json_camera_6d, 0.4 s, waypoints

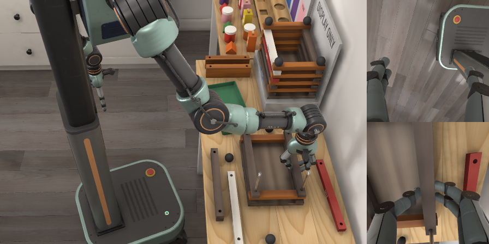R 367 143 1412, 2 63 77, 100 -2 -1, 18, tips 0 -18 144, 12 17 146, -12 17 146. L -361 -114 1867, -1 64 77, 36 72 -59, 126, tips 0 75 145, 12 -74 147, -12 -74 147. Base. Camera 2044, 1 -64 -77
{"right": {"position": [0.367, 0.143, 1.412], "rotation": [-0.012, -0.774, 0.633, 1.000, -0.020, -0.005], "gripper": 0.018, "thumb": [0.000, -0.018, 0.144], "index": [0.012, 0.017, 0.146], "middle": [-0.012, 0.017, 0.146]}, "left": {"position": [-0.361, -0.114, 1.867], "rotation": [0.932, -0.275, 0.239, 0.364, 0.720, -0.592], "gripper": 0.126, "thumb": [0.000, 0.075, 0.145], "index": [0.012, -0.074, 0.147], "middle": [-0.012, -0.074, 0.147]}, "base": [0.000, 0.000, 0.000]}

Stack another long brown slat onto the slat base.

{"right": {"position": [0.368, 0.143, 1.412], "rotation": [-0.013, -0.774, 0.633, 1.000, -0.021, -0.005], "gripper": 0.025, "thumb": [0.000, -0.022, 0.145], "index": [0.012, 0.021, 0.146], "middle": [-0.012, 0.021, 0.146]}, "left": {"position": [-0.361, -0.114, 1.867], "rotation": [0.932, -0.275, 0.238, 0.364, 0.719, -0.592], "gripper": 0.126, "thumb": [0.000, 0.075, 0.145], "index": [0.012, -0.074, 0.147], "middle": [-0.012, -0.074, 0.147]}, "base": [0.000, 0.000, 0.000]}
